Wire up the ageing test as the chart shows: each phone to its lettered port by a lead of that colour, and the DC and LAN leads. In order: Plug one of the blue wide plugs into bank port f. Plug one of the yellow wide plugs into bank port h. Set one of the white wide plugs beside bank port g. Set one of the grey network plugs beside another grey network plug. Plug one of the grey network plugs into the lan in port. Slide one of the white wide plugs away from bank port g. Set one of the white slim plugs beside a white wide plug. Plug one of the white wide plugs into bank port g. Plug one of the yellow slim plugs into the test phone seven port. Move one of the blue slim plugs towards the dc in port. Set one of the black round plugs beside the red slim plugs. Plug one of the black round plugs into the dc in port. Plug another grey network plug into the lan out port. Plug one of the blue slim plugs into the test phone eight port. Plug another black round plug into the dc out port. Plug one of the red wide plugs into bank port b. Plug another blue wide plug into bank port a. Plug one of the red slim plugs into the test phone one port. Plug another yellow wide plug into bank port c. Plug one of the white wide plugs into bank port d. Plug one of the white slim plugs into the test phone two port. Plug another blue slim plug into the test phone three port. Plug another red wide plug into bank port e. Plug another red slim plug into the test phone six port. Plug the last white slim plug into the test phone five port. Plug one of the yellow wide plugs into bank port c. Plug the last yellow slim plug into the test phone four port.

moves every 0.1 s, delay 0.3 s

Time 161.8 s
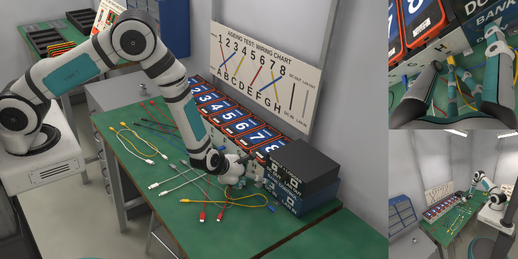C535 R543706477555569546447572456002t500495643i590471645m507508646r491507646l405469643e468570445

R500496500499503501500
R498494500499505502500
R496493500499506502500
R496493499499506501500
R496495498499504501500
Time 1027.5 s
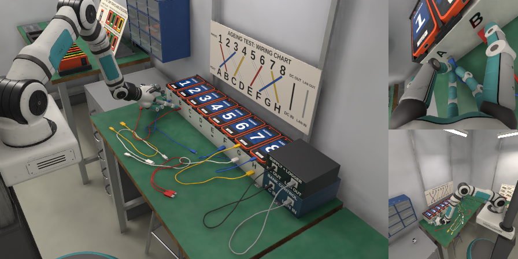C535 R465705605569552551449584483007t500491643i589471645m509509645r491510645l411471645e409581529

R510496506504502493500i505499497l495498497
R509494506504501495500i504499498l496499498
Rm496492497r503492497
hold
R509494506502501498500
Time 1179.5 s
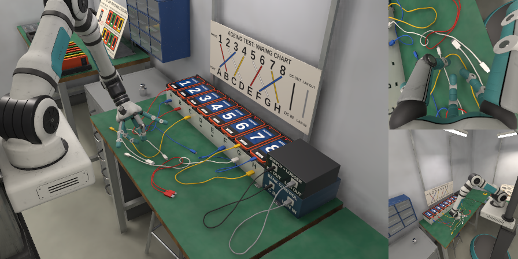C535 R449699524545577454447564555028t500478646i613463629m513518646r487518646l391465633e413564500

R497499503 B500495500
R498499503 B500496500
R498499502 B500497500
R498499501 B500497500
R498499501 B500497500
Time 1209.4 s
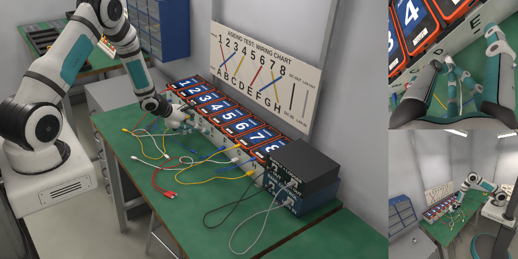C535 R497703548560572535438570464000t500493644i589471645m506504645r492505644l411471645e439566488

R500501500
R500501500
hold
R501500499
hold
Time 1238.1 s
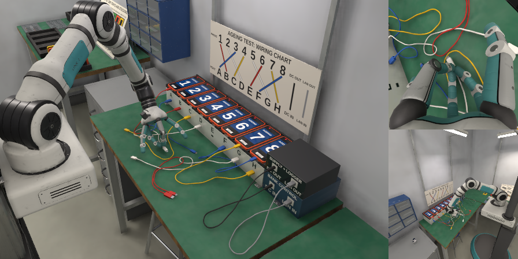C535 R469706524532576444462564566001t500492643i589471645m507505644r493506644l411471645e429577499

R499511498t500499501m498501500r502502500
R499508498t500501500i501500499m497500499r503500499
R500503499t500500501m498501500r502501500
Rt500501500m497499499r503500499l499500500
R501498498t500501499r503500499
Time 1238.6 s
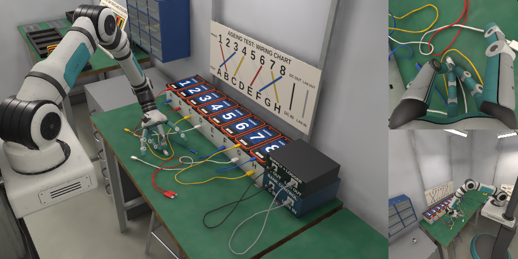C535 R469711523532576444462565566001t500492643i589471645m506505644r493506644l411471645e430581501

R501497497t500499500i506498497m498501500r502501500l494498497
R501497497500499500500t500496502i513496493m501504501r500504501l487496492
R501497497t500491503i517494489m503507502r498507502l483494489
R500496497501499500500t500494503l484495489
R500496497t500493501i511496492m504507501r497507501l488496491
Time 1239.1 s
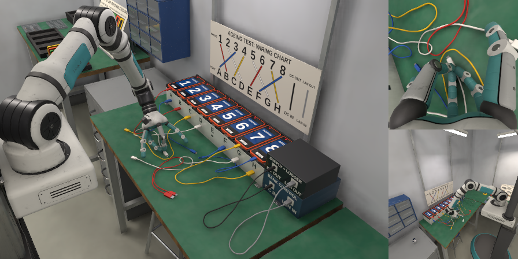C535 R470712523532576444462564566002t500492643i591471644m506506645r493506644l409471644e430581501

R501497497500499500500t500498500m502504500r498504501
R502497497t500495500i505498496m503504500r497504501
R502497496t500498501m502502501r498502501
R501497495t500496500i501500499m502503500r497503500
R501497495
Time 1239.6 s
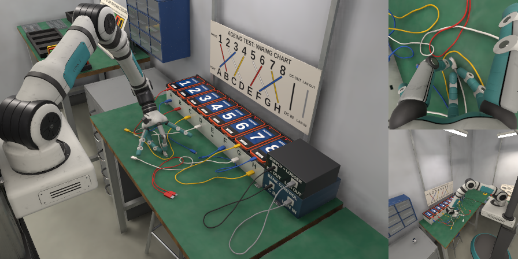C535 R470710522533577445461564566019t500483646i611464631m510514646r490514646l388464630e430579500

R501498497t500498500m501502500
Ri502499498r500501500
hold
Ri502499498
hold
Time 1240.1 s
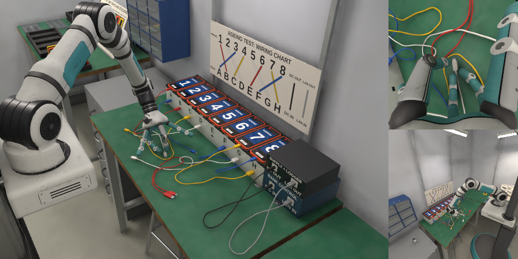C535 R471709521533577445461564566027t500478646i611464631m512517646r487517646l388464630e430578499

hold
R500499499500505500500
R501499498500511500500t500499500m501501500r499501500
R502499498500515500500
R502499498500517500500
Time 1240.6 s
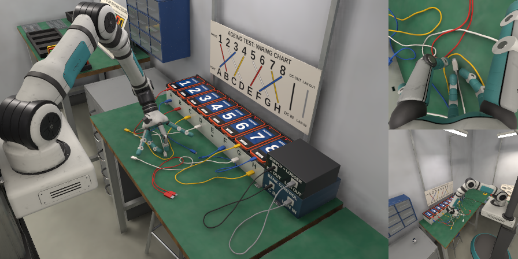C535 R471709521532577445461564566028t500478647i613463629m513518646r487518646l388464630e430578499

R502499498500517500500
R501500498500516500500t500502500m499499500r501499500
R500501498500510500500t500502499m500499500r500499500
R500501498500504500500t500505498i498501502m498497499r502497499l501500501
R500501499t500507497i494502505m496495498r503495498l505501504
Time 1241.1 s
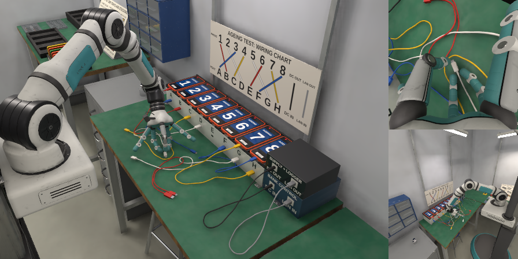C535 R472709520517576438480564574030t500477647i613463629m513519646r486519646l388464630e435582499

R500502499t500504498i493503506m497497498r502497498l508502507
R500502500t500504498i494502505m497497498r503497498
R499501500t500501500i494502505m499499500r501499500l506502505
R499501501t500498503i506498494m501501503r499502503l493498494
R499501501t500499503m499499503r501500503
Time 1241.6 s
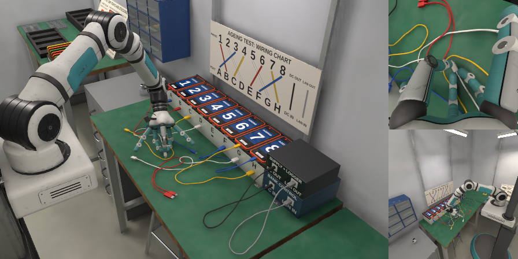C535 R472711520511576436487565575018t500484644i607465634m510514644r489514644l393465634e437585499

R500502501t500501502
R500502501t500504501m498499502r502500502
R499502500t500505500m497499501r503500501
R499502499t500505500r503500502
Rt500503499m498501500r502502501
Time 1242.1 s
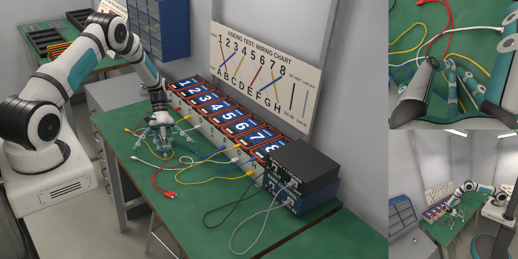C535 R471711521511576436487565575011t500484647i611464630m509509645r491509645l389464630e437586500

R500501498t500506497i499500502m496499499r504500499l502501501
Ri497501503m495498498r504499498l504502504
Rt500504498i494502505l505502505
Ri494502505l503501503
Ri494502505
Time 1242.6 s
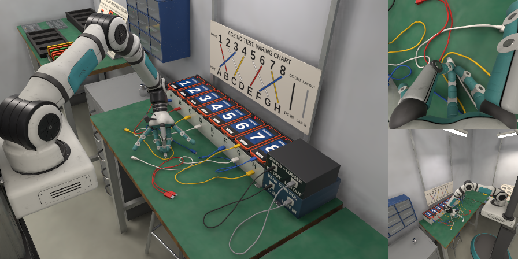C535 R471712522511576437487564575002t500492645i613463629m507505645r492506645l390464632e437587500

Ri495502504l502500501
Ri494502504
Ri494502504
hold
Rl496499497
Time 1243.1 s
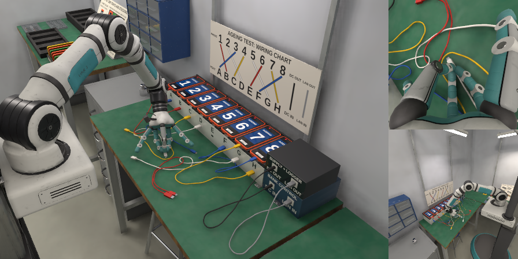C535 R471712522511576437487564575001t500493645i604466637m507505645r492505645l397466638e437587500

Rl496499497
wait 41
R500498497
R500495497
R500490497i499500501
R500487497t500503498i497501502m496498498l499500499
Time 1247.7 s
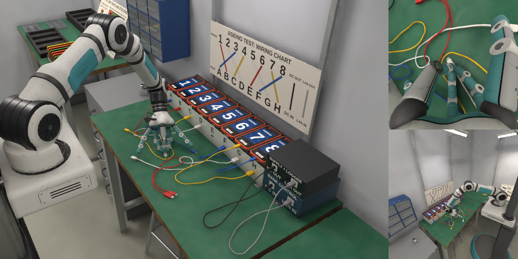C535 R471712522511576437487564575001t500493645i599468640m507505645r492505645l398467638e437587500

R500487497t500504498i495501503m495497498r505498498l501500500
R500489497i495502503l501500501
R500493498i495502503m495497497
Ri496501502l498500499
Rt500504498i497501501l499500499
